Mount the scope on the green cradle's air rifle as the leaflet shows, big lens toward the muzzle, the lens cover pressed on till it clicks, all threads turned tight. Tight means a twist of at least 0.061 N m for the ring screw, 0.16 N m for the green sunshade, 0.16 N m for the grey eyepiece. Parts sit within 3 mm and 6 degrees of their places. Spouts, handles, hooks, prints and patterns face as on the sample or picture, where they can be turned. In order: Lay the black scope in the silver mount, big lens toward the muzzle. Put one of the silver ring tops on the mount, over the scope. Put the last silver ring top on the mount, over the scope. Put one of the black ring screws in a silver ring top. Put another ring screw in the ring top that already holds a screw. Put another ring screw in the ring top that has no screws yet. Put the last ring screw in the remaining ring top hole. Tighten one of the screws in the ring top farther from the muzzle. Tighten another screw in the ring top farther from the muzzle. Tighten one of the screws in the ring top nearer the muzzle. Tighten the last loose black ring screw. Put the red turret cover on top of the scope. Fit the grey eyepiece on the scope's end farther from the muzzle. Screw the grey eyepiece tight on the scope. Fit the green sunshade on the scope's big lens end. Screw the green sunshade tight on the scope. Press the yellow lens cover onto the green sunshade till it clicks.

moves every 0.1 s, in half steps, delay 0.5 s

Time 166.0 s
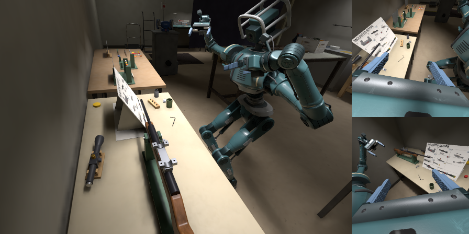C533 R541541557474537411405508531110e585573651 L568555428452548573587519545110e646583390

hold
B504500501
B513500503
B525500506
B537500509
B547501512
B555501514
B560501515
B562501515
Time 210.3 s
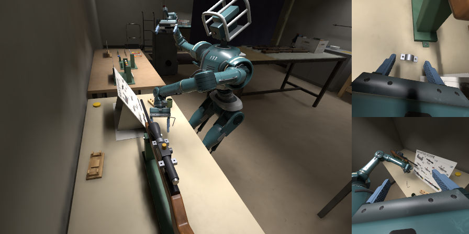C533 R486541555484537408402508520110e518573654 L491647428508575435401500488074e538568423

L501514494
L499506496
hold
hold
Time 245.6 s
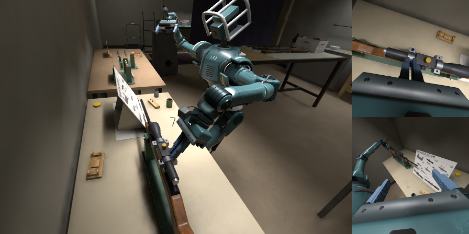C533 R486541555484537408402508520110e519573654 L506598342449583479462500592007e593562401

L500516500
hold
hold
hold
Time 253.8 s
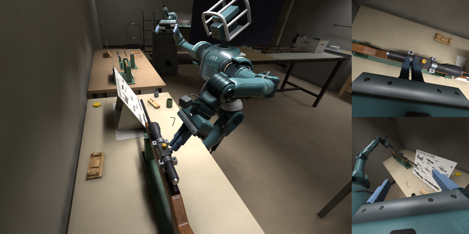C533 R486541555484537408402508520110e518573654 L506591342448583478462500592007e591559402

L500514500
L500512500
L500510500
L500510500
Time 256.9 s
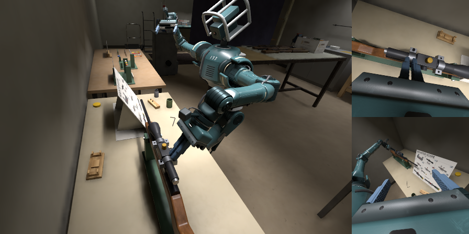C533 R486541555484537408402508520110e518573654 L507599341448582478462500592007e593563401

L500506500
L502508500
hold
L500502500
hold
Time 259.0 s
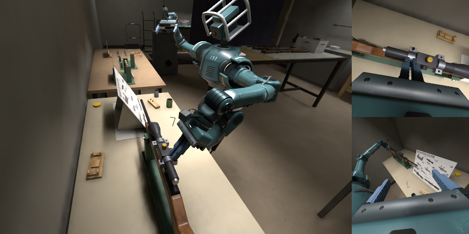C533 R486541555484537408402508520110e518573654 L507600342447582478462500592013e594563401

L504490501
L505476505
L507468515498502500504
L502472534498506500500
L495482554500508500500
L484498578500510498500e527502502
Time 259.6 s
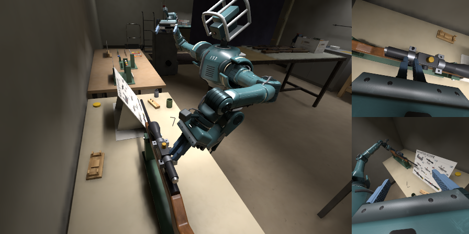C533 R486541555484537408402508520110e518574654 L507600342448582478462500592014e594563401

L477514595498514498500e527504502
L475522604498516500500
L475526606500514500500
L477528605500514498500
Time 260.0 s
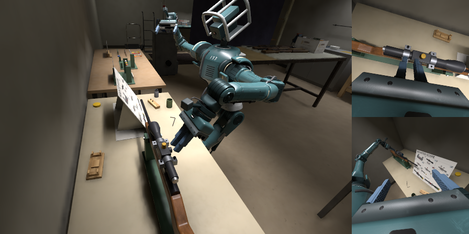C533 R486541555484537408402508520110e518573654 L507594350447582480465501594018e598563401

L479530605500516498500
L479532605500516498500
L481532605500516500500
L481534605500516500500e488490500
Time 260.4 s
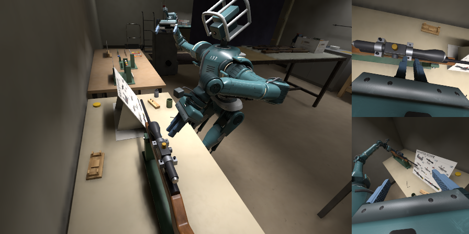C533 R486541555484537408402508520110e518573654 L502598372445582484475502597018e603565401

L483534604500514500500
L485532604500514500500
L485536606502514498500
L485536604502514498500
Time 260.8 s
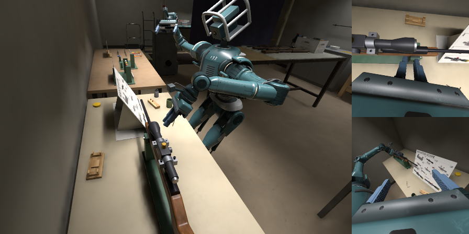C533 R486541555484537408402508520110e518573654 L497605395444582490487503599018e602566401

L487536604500514500500
L487534604500512500500e440476508
L487534606502512500500
L487534606502514500500
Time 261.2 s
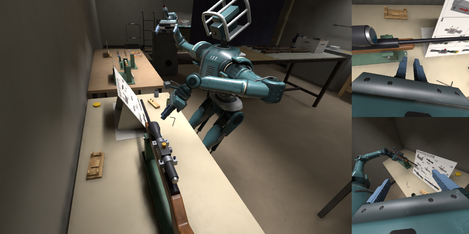C533 R486541555484537408402508520110e518573654 L493613419444583496498504600018e596563401

L487534606500512500500
L487532606500512500500e413490526
L487532606502512500500e412494533
L487532604502510500500e411500539
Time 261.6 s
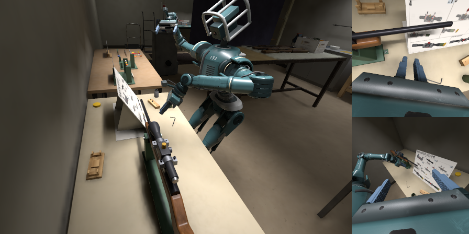C533 R486541555484537408402508520110e518573654 L490620442444583501507503600018e583559402

L485532604502510500500e410510545
L483530606502510502500e411518551
L483528606502510502500e416520556
L485528606502510500500e420522566
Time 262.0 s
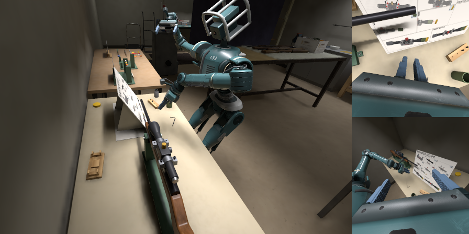C533 R486541555484537408402508520110e518573654 L487628466445583507517503599018e564557408

L483528604502510500500e427524571
L482528602502508502500e433526574
L481526596502508502500e443528572
L483520584502506502500e456524564
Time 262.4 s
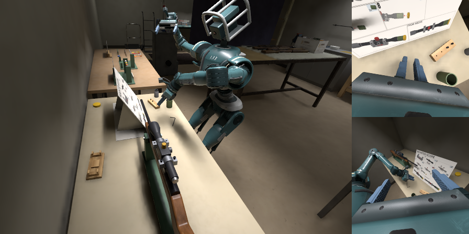C533 R486541555484537408402508520110e519573654 L483635489445583512524502597018e543560420

L487516567502506500500e468518554
Re500500500 L491512544
L496506525500502502500
L500502510
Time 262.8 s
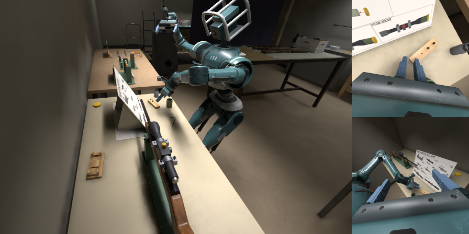C533 R486541555484537408402508520110e518573654 L479641512446583517530501595018e528566436

hold
hold
L500500500
hold
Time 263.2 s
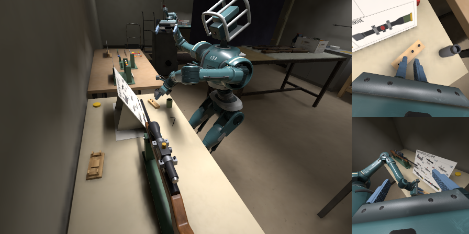C533 R486541555484537408402508520110e518573654 L477644523446582519533500594018e523569445

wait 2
L490502502
L481504505500500498500
L471510511
L464516514
L469522511
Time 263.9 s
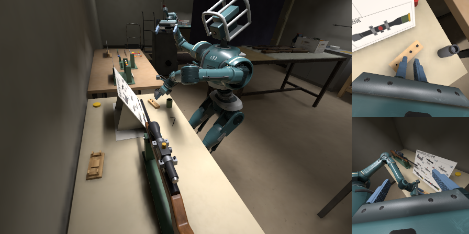C533 R486541555484537408402508520110e519573654 L477644523446582519533500594018e523569445

L479524508
L487520504
L492512501
L498506500
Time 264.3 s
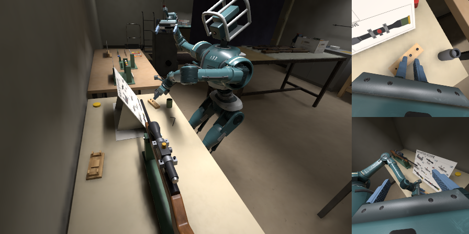C533 R486541555484537408402508520110e519573654 L472645525447583519533500594018e521571449

hold
hold
L500500500500500500482
hold
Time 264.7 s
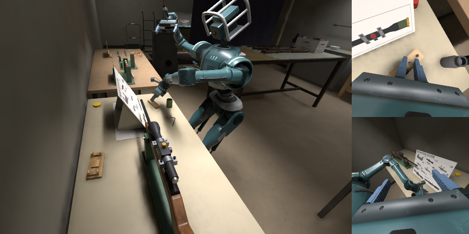C533 R486541555484537408402508520110e519573654 L468650526447583519533500594018e520574451

hold
hold
hold
hold
L500496500
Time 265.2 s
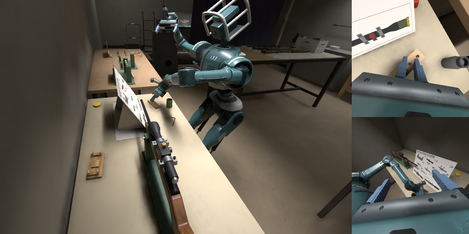C533 R486541555484537408402508520110e519573654 L468650526447583519533500594012e520575451

L500492500
L500484500
L502476500
L501470494e505472491
L501466484502498500500
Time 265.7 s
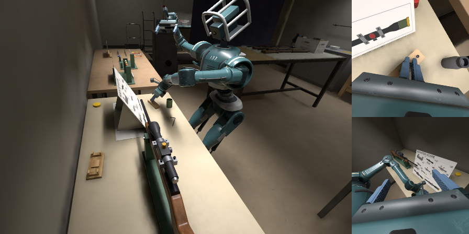C533 R486541555484537408402508520110e519573654 L468650526447583519533500594007e520574451

L506464465502494498500
L511462443502492498500
L514462423502490500500
L515464408502486500500e545470430
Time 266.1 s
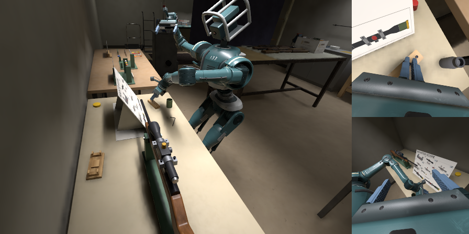C533 R486541555484537408402508520110e518573654 L468646526447583519533500594007e521571450

L518464400502486500500e556468424
L520466397502486498500e563472427
L520468397502486498500e568480430
L518468400502486498500e570486436
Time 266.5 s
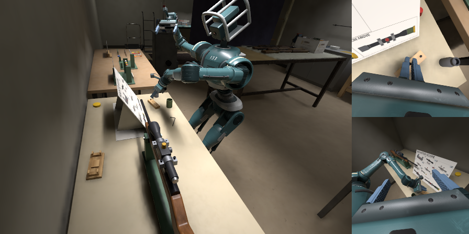C533 R486541555484537408402508520110e518574654 L469638516447583517529498596007e527565439

L520468397502486498500e577482441
L520470397500484498500
L520468397500484500500
L520470397500486500500
